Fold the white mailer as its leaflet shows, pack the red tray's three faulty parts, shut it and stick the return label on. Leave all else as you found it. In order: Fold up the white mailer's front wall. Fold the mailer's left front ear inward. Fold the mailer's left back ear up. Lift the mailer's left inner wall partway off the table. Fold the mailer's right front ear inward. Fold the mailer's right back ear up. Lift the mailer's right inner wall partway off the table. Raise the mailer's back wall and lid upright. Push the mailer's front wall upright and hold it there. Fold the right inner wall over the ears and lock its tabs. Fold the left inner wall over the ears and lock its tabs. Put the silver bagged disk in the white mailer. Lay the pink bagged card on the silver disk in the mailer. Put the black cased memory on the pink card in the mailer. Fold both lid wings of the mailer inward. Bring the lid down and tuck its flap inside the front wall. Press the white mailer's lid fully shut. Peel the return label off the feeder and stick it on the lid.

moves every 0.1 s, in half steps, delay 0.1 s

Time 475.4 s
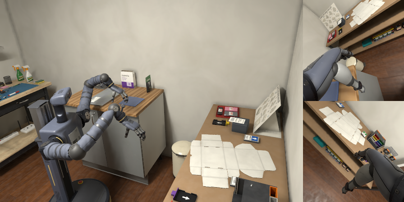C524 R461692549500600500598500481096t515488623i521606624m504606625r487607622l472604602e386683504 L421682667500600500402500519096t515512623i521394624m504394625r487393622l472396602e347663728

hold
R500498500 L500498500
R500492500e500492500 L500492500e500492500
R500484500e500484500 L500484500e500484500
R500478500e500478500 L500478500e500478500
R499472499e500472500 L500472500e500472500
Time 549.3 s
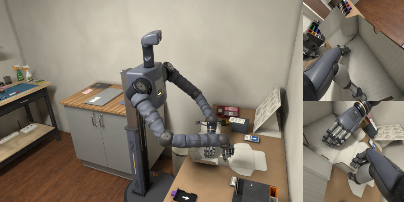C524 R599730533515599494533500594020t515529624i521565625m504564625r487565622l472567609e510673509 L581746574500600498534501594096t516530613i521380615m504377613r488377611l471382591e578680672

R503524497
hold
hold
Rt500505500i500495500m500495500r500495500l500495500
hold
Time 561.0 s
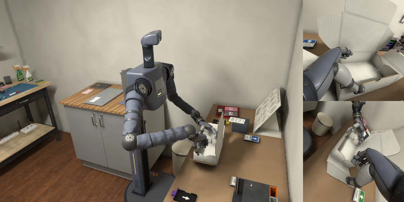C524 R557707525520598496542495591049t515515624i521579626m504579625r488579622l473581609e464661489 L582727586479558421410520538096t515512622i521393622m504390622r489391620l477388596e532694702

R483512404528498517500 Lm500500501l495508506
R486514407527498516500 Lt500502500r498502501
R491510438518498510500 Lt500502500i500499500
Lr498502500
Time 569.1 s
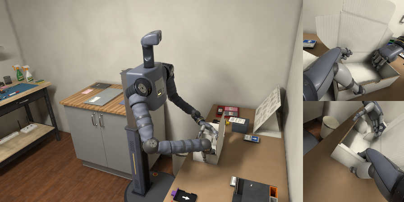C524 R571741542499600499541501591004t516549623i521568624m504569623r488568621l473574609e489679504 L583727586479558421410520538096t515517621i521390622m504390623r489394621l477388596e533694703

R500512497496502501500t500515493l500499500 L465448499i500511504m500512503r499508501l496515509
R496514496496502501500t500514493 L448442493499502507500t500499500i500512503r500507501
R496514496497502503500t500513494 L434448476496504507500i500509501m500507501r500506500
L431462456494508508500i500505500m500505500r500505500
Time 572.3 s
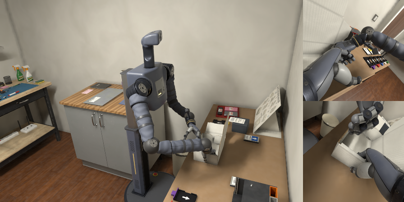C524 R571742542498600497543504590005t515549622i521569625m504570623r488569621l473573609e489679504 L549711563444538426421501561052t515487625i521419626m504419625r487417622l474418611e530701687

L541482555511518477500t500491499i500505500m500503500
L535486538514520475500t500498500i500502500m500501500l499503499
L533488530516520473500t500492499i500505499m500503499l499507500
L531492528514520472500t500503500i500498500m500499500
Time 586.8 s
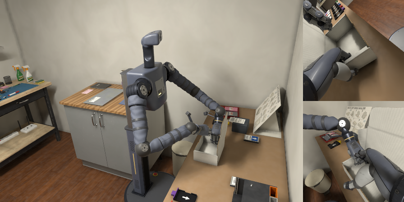C524 R569710582495573568599493515080t515499624i521594625m504594625r487595621l473595607e476689512 L597741595502600503545497589004t516461623i521441624m504441623r488440621l473440609e577678684

R510504558528524503500
R511502559528524503500
R511504559527524504500
R510504561527522504500
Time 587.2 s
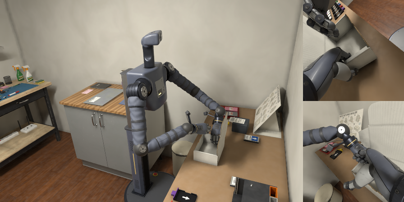C524 R572710596507557582600494495080t515499624i521594625m504594625r487595621l473595607e472697525 L597741595502600503545497589004t516461623i521441624m504441623r488440621l473440609e577678684

R510504561528522503500
R509516551524520504500
R507532538517516503500
R504542521510510501500
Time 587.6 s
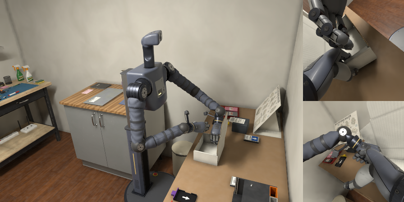C524 R574711609520540590598500479080t515499624i521594625m504594625r487595621l473595607e466703543 L597741595502600503545497589004t516461623i521441624m504440623r488440621l473440609e577678684

R501546507
R500542500
R501538499
R500542500
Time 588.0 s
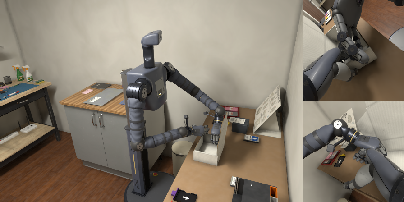C524 R575719612524536590597500474080t515499624i521594625m504594625r488595621l476594607e465704546 L597741595502600503545497589004t516461623i521441624m504441623r488440621l473440609e577678684

R500550500l494503500
R500550500r498499501
R499546499r496498501l488503500
Rr498496501l482505500
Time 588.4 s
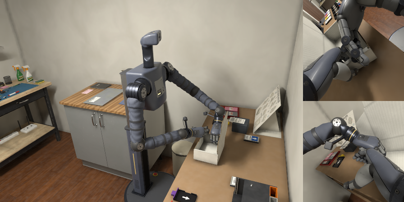C524 R575722611527536589596495473080t515499624i521594625m504595625r490599621l487592606e466703544 L597741595502600503545497589005t515461623i521441624m504440623r488440621l473440609e577678684

Rr498495501l480506500
Rr498494501l478507500
Rr497493501l476508500 Lm500504498r500502499l500501500
Rl473508499 L506504500500500500500
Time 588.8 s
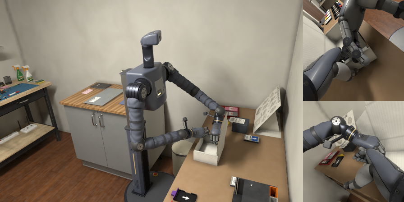C524 R575723611527537589596494473080t515499624i521594625m504595625r490599621l488592605e466704544 L597741595502600503545496589005t515461623i521441624m504440623r488440621l473440609e577678684

Rr497492501l472508499
Rr497490501l470509497
R499534501r497489501l469509496
Rr497488501l468509496
R497518500r498487501l467510495 Lt501494498i500503499m500502499r500501500
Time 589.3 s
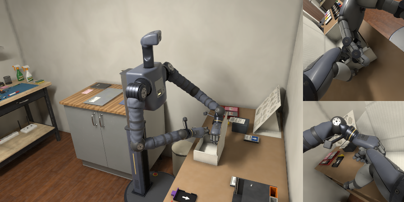C524 R575722611527537589596494473080t515499624i521594625m504595625r487600621l486593606e466704544 L597741595502600503545496589005t515461623i521441624m504441623r488440620l473441609e577678684

R497488497l466510494 Lt501500500i500501500m500501500r500500501
R492464486r501486502l468512493 L503502500501500501500t500502500i500499500m500498500r500498500l500498500
R477452463r502488502l487505498 L500496500t499503500i500497500m500497500r500497500l500497500
R466456432503498506500t500508500i500491500m500492500r502497500l503487502 L496490501t499504500i500497500m500496500r500496499l500495500
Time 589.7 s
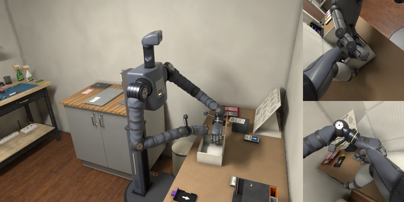C524 R574716610524537590597499475080t515499624i521594625m504595625r486588622l463598606e464704545 L597741595502600503545497589008t516462623i521437625m503439623r488439621l473440609e577678684

R458464415496496501500t500512500i500487500m500488500r502492499l510488504 L496484499t499511501i500493500m500491501r500492500l500491500
R459476414487490499500t500511500i500488500m500488500r502489499l506490502 L499468496t499517501i500487501m500489502r500489501l499487500
R466486424479484496500t500511500i500488500m500488500r501488500l502489500 L500446497t500514501i500490500r500490501l500490500
R477492432472480494500t500510500i500490500m500488500r500495500l501488500 L500430500i500495500l500492500
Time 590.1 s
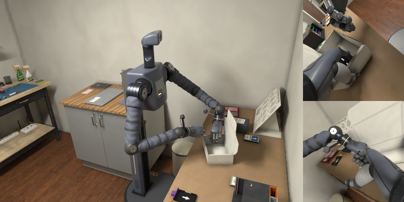C524 R565710592519543588598497480057t515510625i521581625m504583626r488579621l472586609e457698529 L596735595502600503545496589032t515476624i521428625m503429624r488429621l472428609e578677684

R482494439469478494500t500510500i500495500m500495500r500495500l500495500 L500422500
R482496442469478494500t500503500i500496500m500495500l500496500 L501430507500492500500t500507500i500494500m501493500r500493500l500493500
R482496442470478493500t500503500l500498500 L504444518500480500500t500515500i500486500m501485500r500486500l500488500
R482496442470478493500 L509464528497470500500t500521500i500481500m500479500r500481500l500484498
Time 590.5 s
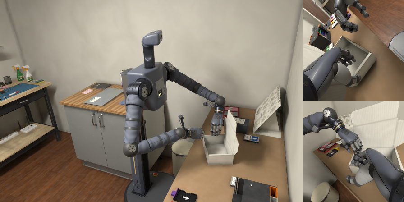C524 R561709580510560580599491495039t515519625i521574625m504574626r488573622l472577609e459687510 L597721595502600503543496590042t515482624i521424625m504425625r488424621l473422609e581672688

R480496443470480493500t500509498i500495499m500497499 L510484535496466499500i500485500m500484500r500485500
R482496445470480493500t500502500i501500500m500500499 L510494535496464499500r500491500l500492497
R482498445469478494500i500501500 L510498535496464499500i500497500r500496500
R482498442469478494500m500501501 L510498535496462499500
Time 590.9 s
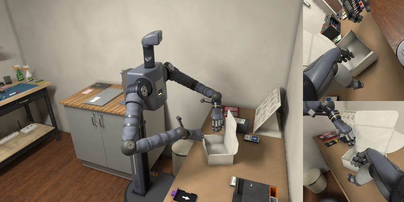C524 R556709565501578563598486515032t515524624i521570625m504571625r488572621l472575609e459676499 L599716603502600501516499599082t515502624i521405625m504404625r487404622l473405607e578669698

R480498443470480493500 L510500535497462500500
R480498443470480493500 L513500535497464500500
R482498445469480494500 L514500537496464499500
R482498445469480494500 L516498535497464497500
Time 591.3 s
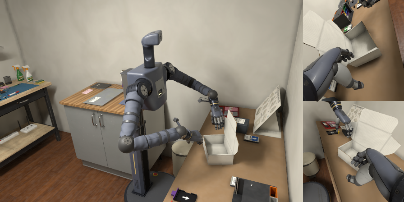C524 R551709552497590543593487533035t515522625i521572625m504572626r488572621l472575609e458666492 L602715610503600499488502599084t515503624i521404625m504404625r487403622l473403606e572667708

R480498443469478494500 L517498534499462499500
R480498443469478494500 L520500534497462500500
R479500445470480493500 L521502535497464500500
R479500445470480493500 L523502534499464501500
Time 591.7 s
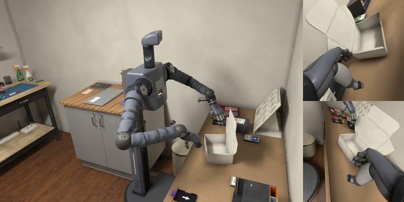C524 R547709539496598520586493550035t515522625i521572625m504572626r488572621l472575609e455658488 L606715618504600498461504592084t515503624i521404625m504404625r487403622l473403606e567664716

R479498445467480493500 L524500535500462500500
R486498458475484494500 L527500535500462500500
R493500479 L528500534497464500500
L530502535497464500500
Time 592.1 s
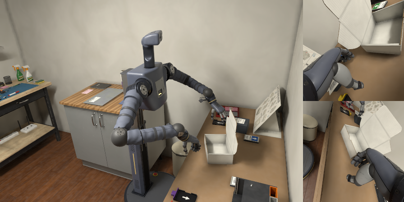C524 R543709528499600500579500561034t515522625i521572625m504572626r488572621l472575609e452651486 L611715626504600498437504577084t515503624i521404625m504404625r487403622l473403606e564663719

L530502535500462500500
L528502534500462500500
L528502534499464501500
L528502534499464501500
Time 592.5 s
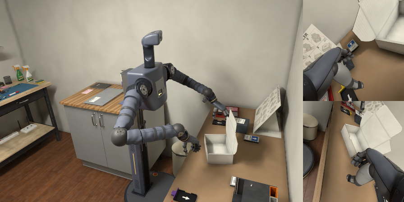C524 R543709528499600500579501561034t515522625i521572625m504572626r488572621l472575609e452651486 L618716633504600497417505556084t515503624i521404625m504404625r487403622l473403606e561664721

L530502535500462500500e496506499
L527502535500462500500
L527502535500464500500
L527504535499464501500
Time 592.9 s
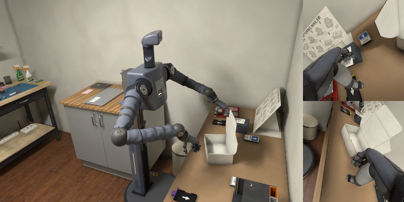C524 R543709528499600500579500561034t515522625i521572625m504572626r488572621l472575609e452651486 L624716641504600498405505531084t515503624i521404625m504404625r487403622l473403606e559666721

L525504537499464501500
L525502537501462501500
L525504537501462501500
L525504537500464500500
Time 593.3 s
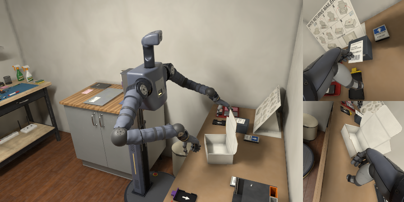C524 R543709528499600500579500561034t515522625i521572625m504572626r488572621l472575609e452651486 L629717648504600498400504507084t515503624i521404625m504404625r487403622l473403606e558669719

L523504537500464500500
L524502538500462500500
L524504538499462501500
L524506538501464501500
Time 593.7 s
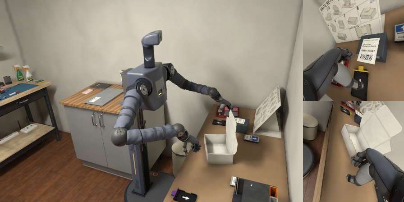C524 R543709528499600500579500561034t515522625i521572625m504572626r488572621l472575609e452651486 L635718657504600499403503475084t515503624i521404625m504404625r487403622l473403606e558672716

L521506538501464501500
L521504538501464501500
L521504538501462501500e513506482
L523506540500462500500
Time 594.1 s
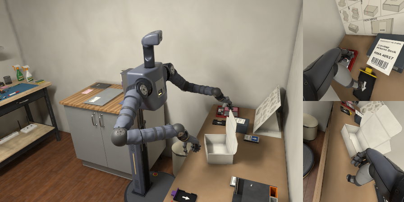C524 R543709528499600500579500561034t515522625i521572625m504572626r488572621l472575609e452651486 L640719666503600500414502449084t515503624i521404625m504404625r487403622l473403606e560675712

L523506540500464500500
L520506540500464503500
L523504540501462501500
L524506541501462501500
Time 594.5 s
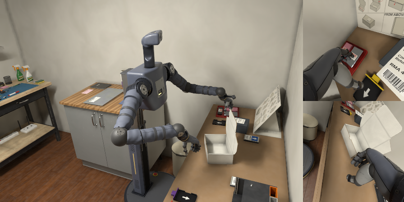C524 R543709528499600500579500561034t515522625i521572625m504572626r488572621l472575609e452651486 L644720673502600500429501430084t515503624i521404625m504404625r487403622l473403606e563677707

L524508544501464501500
L527512549500464500500
L533516558500464500500
L542524568501468501500
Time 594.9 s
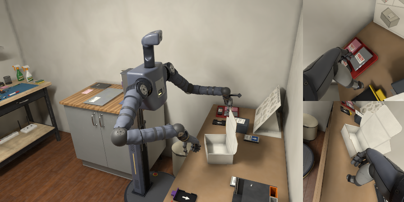C524 R543709528499600500579500561034t515522625i521572625m504572626r488572621l472575609e452651486 L651722685501600501454501411084t515503624i521404625m504404625r487403622l473403606e567678702

L550532575501478501500
L541530561500488500500
L520514531
hold
